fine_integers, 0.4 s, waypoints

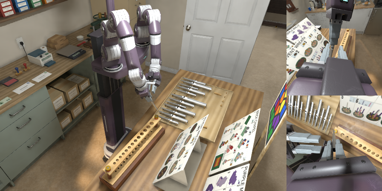R 376 -280 359, 15 39 -91, 53 -81 -26, 14. L 356 -229 368, 30 -89 -34, -93 -19 -31, 29. Base. Camera 810 -1109 1147, -38 67 -63, 87 49 0
37588,-27952,35867,-26767,-7371,-3553,1421,35610,-22861,36842,15556,-15866,14057,2943,0,0,0

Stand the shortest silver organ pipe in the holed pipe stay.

37646,-28273,35809,-26744,-7558,-3526,832,35747,-22490,36715,15712,-15766,14054,2943,2,0,5
